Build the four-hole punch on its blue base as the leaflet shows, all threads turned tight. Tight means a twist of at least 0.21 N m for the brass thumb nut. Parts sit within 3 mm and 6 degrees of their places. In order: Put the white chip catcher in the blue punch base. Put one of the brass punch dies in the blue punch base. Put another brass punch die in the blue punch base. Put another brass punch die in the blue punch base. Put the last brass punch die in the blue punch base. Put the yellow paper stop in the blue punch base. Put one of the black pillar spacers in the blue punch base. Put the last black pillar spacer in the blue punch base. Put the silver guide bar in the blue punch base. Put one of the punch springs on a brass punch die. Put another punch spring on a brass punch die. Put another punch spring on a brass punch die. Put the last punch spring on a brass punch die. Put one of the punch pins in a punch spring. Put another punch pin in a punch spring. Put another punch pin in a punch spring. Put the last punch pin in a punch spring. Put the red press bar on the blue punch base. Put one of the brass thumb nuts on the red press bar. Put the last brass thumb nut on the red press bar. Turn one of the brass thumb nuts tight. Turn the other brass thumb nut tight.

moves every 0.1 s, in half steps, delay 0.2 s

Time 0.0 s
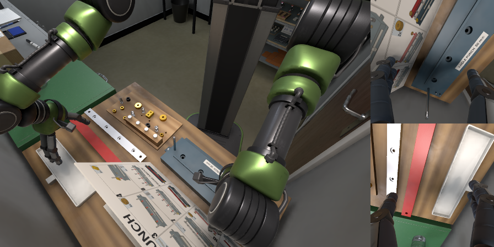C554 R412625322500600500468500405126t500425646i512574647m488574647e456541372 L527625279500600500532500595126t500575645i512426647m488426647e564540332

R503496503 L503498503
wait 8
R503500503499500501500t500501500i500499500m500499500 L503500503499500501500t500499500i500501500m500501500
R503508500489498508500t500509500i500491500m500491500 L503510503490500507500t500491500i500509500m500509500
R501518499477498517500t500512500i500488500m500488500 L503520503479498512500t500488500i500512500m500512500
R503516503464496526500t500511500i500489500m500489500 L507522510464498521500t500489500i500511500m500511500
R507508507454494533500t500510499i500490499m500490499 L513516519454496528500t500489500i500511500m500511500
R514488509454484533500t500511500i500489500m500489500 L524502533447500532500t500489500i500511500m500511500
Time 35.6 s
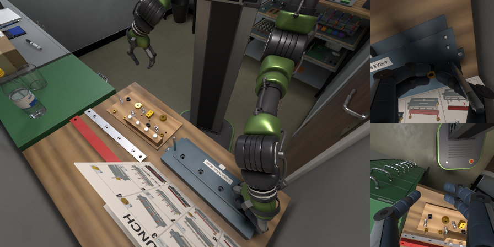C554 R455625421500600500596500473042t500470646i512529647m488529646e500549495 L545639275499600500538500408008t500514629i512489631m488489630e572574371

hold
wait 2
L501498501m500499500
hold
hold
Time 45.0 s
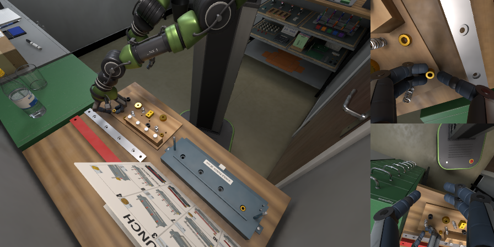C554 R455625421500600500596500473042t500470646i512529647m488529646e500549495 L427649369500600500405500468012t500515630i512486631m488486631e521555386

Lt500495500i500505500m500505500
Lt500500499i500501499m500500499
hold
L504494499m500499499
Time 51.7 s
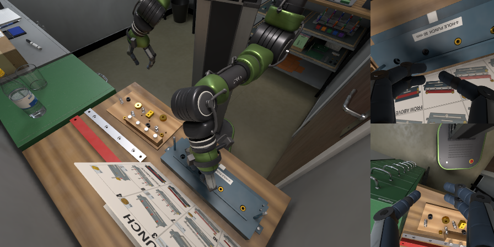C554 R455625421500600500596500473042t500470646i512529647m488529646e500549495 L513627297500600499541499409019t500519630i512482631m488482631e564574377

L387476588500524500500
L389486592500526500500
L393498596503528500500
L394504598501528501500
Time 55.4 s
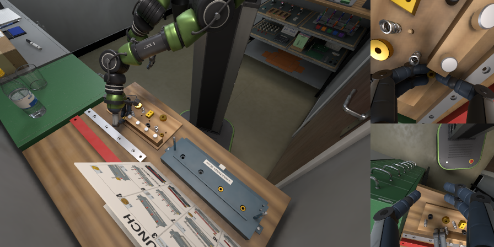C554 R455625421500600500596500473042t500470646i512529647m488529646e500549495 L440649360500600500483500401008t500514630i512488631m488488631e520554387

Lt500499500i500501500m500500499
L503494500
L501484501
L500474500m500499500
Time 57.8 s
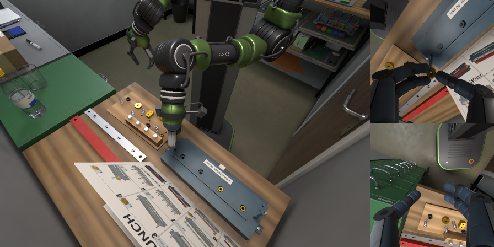C554 R455625421500600500596500473042t500470646i512529647m488529646e501549495 L496618321499600501496501400008t500514629i512487631m488490630e566576385

L513600487
L504572496
L503540500
hold
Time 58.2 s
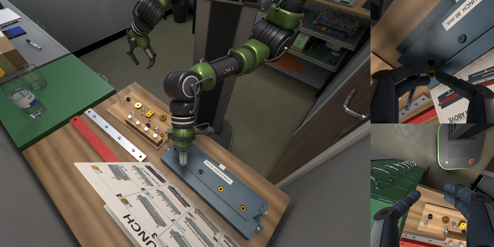C554 R455625421500600500596500473042t500470646i512529647m488529646e500549495 L501634316500600501504501400008t500514629i512487631m488490630e568576385

hold
hold
L500500500
L500502500
L499510501
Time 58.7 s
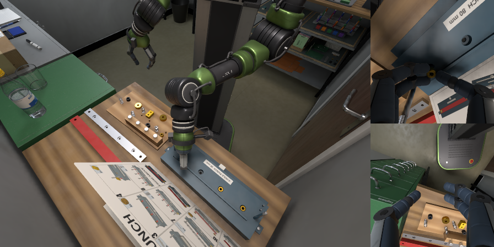C554 R455625421500600500596500473042t500470646i512529647m488529646e500549495 L501638316500600500504500400008t500514629i512487631m488490630e569576385

L497520503
L497518503
hold
hold
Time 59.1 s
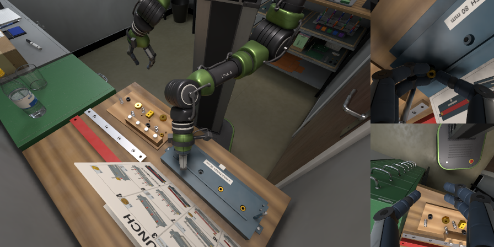C554 R455625421500600500596500473042t500470646i512529647m488529646e500549495 L500640316500600500504500400008t500514629i512487631m488490630e568576385

hold
hold
Li500501499
L503500500
hold
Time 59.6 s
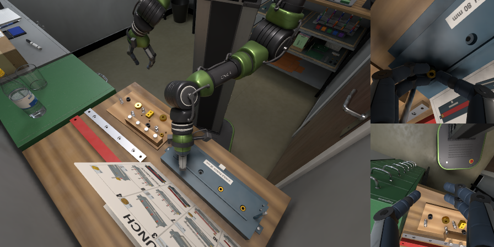C554 R455625421500600500596500473042t500470646i512529647m488529646e500549495 L500641316500600500504500400008t500514629i512487631m488490630e568576385

hold
L501500501
hold
L501500501
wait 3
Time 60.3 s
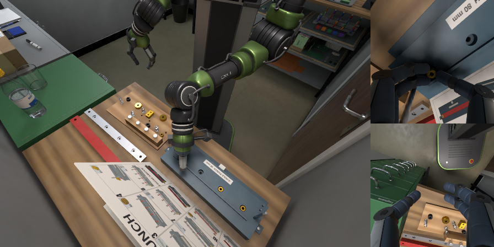C554 R455625421500600500596500473042t500470646i512529647m488529646e500549495 L500641316500600500504500400008t500514629i512487631m488490630e568576385

Li500501500
Lt500502500i500498500m500498500
Lt500503500i500497500m500497500
hold
Li500499500
hold
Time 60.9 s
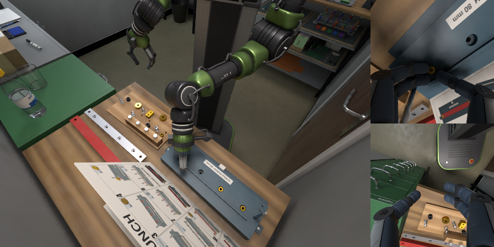C554 R455625421500600500596500473042t500470646i512529647m488529646e500549495 L500641316500600500504500400011t500515629i512486631m488489630e568576385

hold
Lt500502501
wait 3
L503484509t500504501i500498500m500498500
L504470518500498500500t500505501
L505460551500490500500t500502500m500496500
L502462582497480500500t500499500
L487474607497462500500
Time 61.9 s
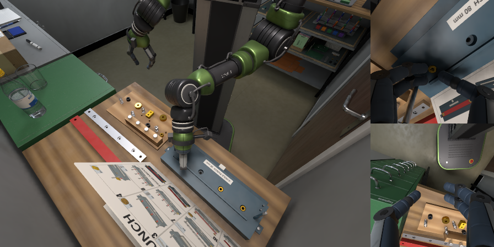C554 R455625421500600500596500473042t500470646i512529647m488529646e500549495 L501639317500600500504500400016t500519630i512484631m488486630e569577386

L468488613497444500500
L441500603500434500500
L416508585503434500500
L395510564507444501500
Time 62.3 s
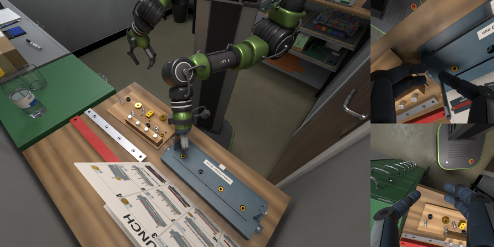C554 R455625421500600500596500473042t500470646i512529647m488529646e500549495 L499634332500600499522499402017t500518630i512483631m488484630e571577390

L389510547510460504500
L408514529510476504500
L436518518507490504500
L466516508
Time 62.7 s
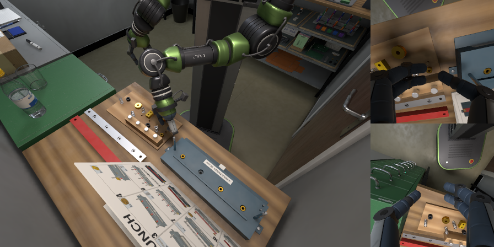C554 R455625421500600500596500473042t500470646i512529647m488529646e500549495 L484636344499600501552501415017t500518630i512483631m488483630e556574387

L486508505503500503500
L496502501
hold
hold
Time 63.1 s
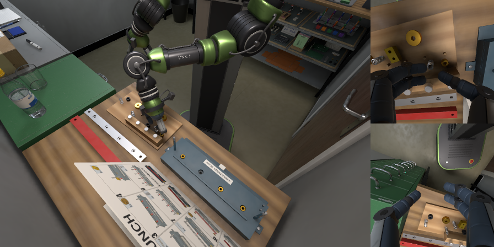C554 R455625421500600500596500473042t500470646i512529647m488529646e500549495 L475638346498600504556504417017t500518630i512483631m488483630e548571385

L501518501
L501534501
L501542501
L503538500
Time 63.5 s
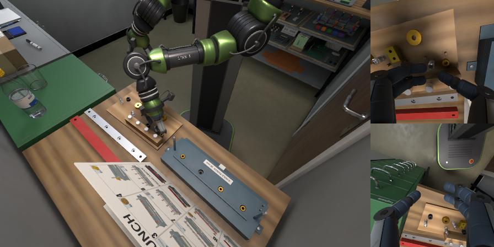C554 R455625421500600500596500473042t500470646i512529647m488529646e500549495 L475639346497600504556505417017t500518630i512483631m488483630e548571385

L503526500
hold
hold
hold
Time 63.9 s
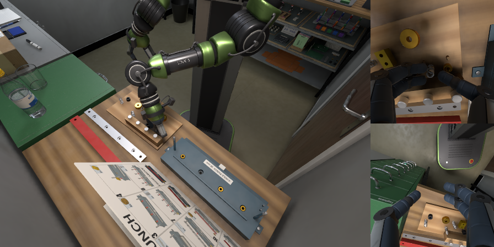C554 R455625421500600500596500473042t500470646i512529647m488529646e500549495 L475645346497600504556505417017t500518630i512483631m488483630e547570384

hold
Lt500495500i500505500m500504501
hold
Lt500495500i500505500m500505500
Lt500495500i500505500m500505500
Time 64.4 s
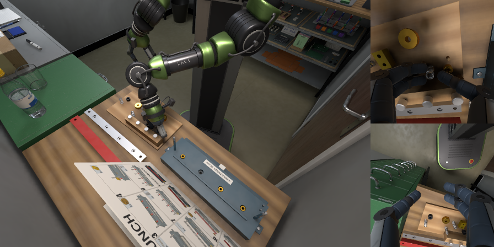C554 R455625421500600500596500473042t500470646i512529647m488529646e500549495 L475646346497600504556505417014t500516630i512485631m488485631e547570384

Lt500495500i500505500m500505500
Lt500495500i500505500m500505500
Lt500499500i500501500m500501500
Lt500499499i500501499m500500499
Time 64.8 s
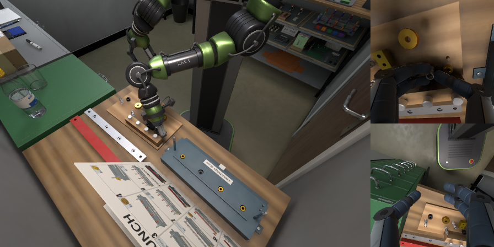C554 R455625421500600500596500473042t500470646i512529647m488529646e500549495 L475646346497600504556505417003t500511630i512490631m488490631e547570384

L500496500
L500490500
L508482503
L522478512
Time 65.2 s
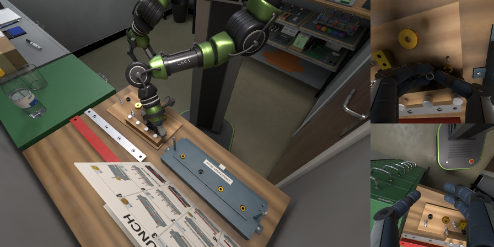C554 R455625421500600500596500473042t500470646i512529647m488529646e500549495 L475646346497600504556505417003t500510630i512490631m488490631e547570384

L545480523
L567488538500504500500
L577498542
L572510536500500500500
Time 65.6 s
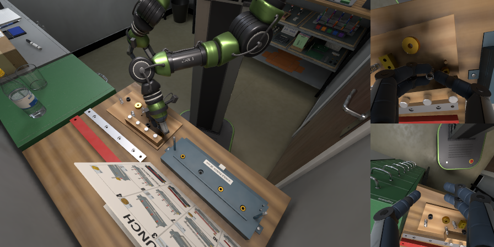C554 R455626421500600500596500473042t500470646i512529647m488529646e500549495 L479643348497600504556505417003t500510630i512490631m488490631e551572386

L552516525
L530520513
L513516507
hold
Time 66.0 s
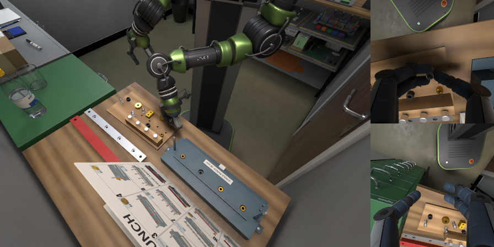C554 R455625421500600500596500473042t500470646i512529647m488529646e500549495 L489644354497600504555505417003t500510630i512490631m488490631e563576390

hold
hold
hold
L501500499
Lt500500499i500501500
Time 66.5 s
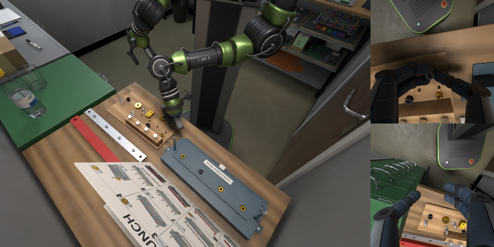C554 R455625421500600500596500473042t500470646i512529647m488529646e500549495 L490646354497600504555505417003t500510630i512490631m488490631e564576390

Lt500501500i500499500m500499500
Lt500502500i500498500m500497500
Lt500504500i500496500m500496500
Lt500505500i500495500m500495500
Lt500508500i500492500m500493500
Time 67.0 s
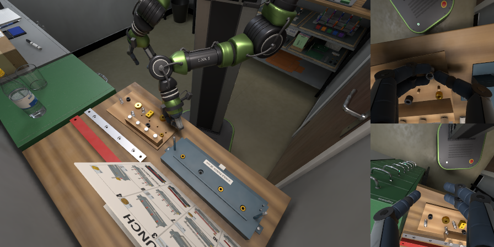C554 R455625421500600500596500473042t500470646i512529647m488529646e500549495 L490646354497600504555505417005t500512630i512489631m488489631e564576390

hold
hold
hold
hold
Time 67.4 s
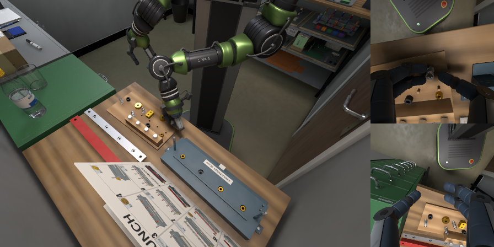C554 R455625421500600500596500473042t500470646i512529647m488529646e500549495 L490646354497600504555505417017t500518630i512484631m488483631e564576390

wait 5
L501486501t500503500i500497500m500497500
L499472499
L483462480499498499500
L467464460497496497500
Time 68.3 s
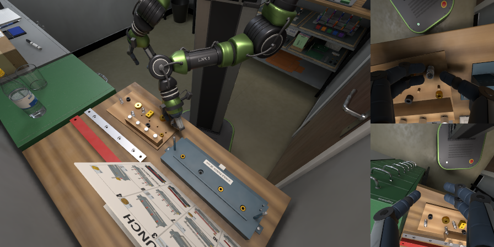C554 R455625421500600500596500473042t500470646i512529647m488529646e500549495 L490645354497600504555505417025t500522630i512480631m488480631e564576390

L451472441496496496500
L446486433493498496500
L455502443
L471514461
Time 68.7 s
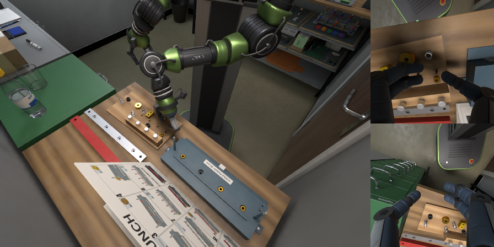C554 R455625421500600500596500473042t500470646i512529647m488529646e500549495 L485640348499600503557503418028t500523630i512478631m488478631e558575388

L487514481
hold
hold
hold
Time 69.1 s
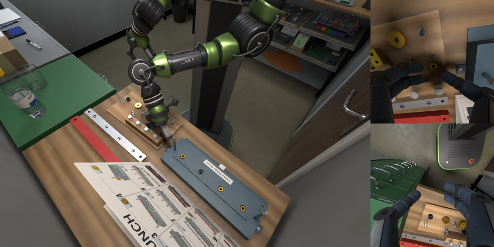C554 R455626421500600500596500473042t500470646i512529647m488529646e500549495 L480641341500600501557501418028t500523630i512478631m488478631e550572384

hold
L501516499499500499500
L501532499
L500542500
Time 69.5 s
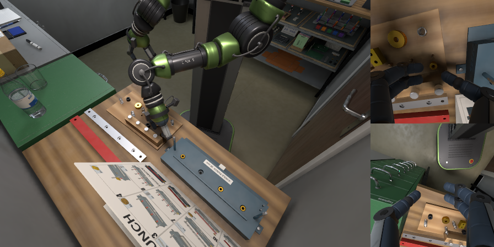C554 R455625421500600500596500473042t500470646i512529647m488529646e500549495 L480642341499600500557501418028t500523630i512478631m488478631e550572384

L501540501
L501528501
Lt500500499i500500499
hold
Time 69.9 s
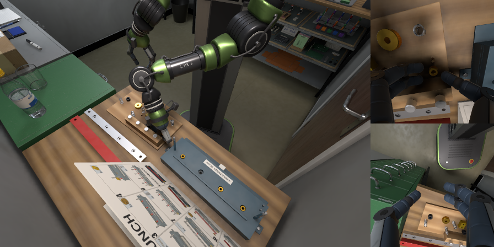C554 R455625421500600500596500473042t500470646i512529647m488529646e500549495 L479647341500600500557500418028t500523630i512478631m488478631e548571384

hold
hold
Lt500496501i500503501m500505500
Li500504501
Lt500495501m500505500
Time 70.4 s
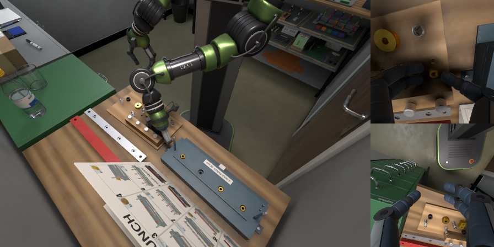C554 R455625421500600500596500473042t500470646i512529647m488529646e500549495 L479649341500600500557500418028t500523629i512478630m488478631e548571384

Lt500495500i500505500m500505500
Lt500494500i500505500m500505500
Lt500494500i500505500m500505500
Lt500494500i500505500m500505500
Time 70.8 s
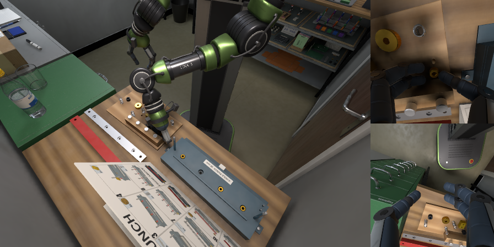C554 R455625421500600500596500473042t500470646i512529647m488529646e500549495 L479649342500600500557501418020t500518630i512479631m488483631e548571384

Lt500494500i500505500m500505500
Lt500494499i500505500m500505500
Lt500499499i500505500m500506499
Li500500499m500506500
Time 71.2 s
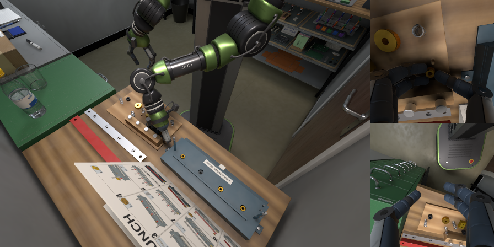C554 R455625421500600500596500473042t500470646i512529647m488529646e500549495 L480649341500600500557500418008t500512630i512484631m488489631e548571384

Lt500498499i500501499m500500499
L503498500
L503490500
L503480500
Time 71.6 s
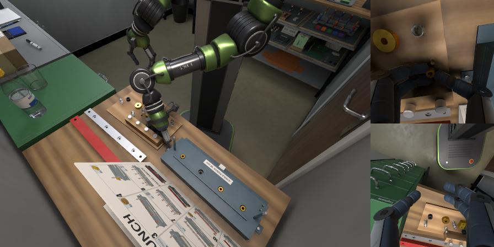C554 R455625421500600500596500473042t500470646i512529647m488529646e500549495 L479649341500600500557500418005t500512630i512485631m488493631e548571384

L500470500
L501464501
L503464500
L511464500500498500500
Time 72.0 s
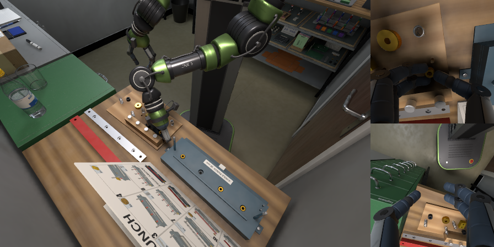C554 R455625421500600500596500473042t500470646i512529647m488529646e500549495 L480647341500600500557500418005t500510630i512485631m488490631e549571384

L537466492500492500500
L568468484500484500500
L602472473500482500500
L622476462500482500500
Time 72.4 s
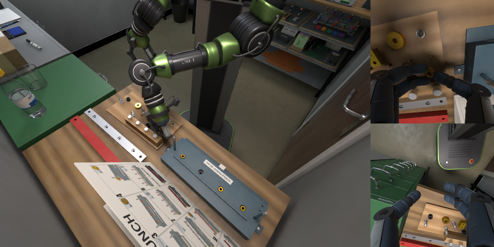C554 R455625421500600500596500473042t500470646i512529647m488529646e500549495 L480641341500600500557500418005t500510630i512485631m488490631e551572384

L628482448
L624486432500498500500
L601492409500516500500
L578498388499530499500
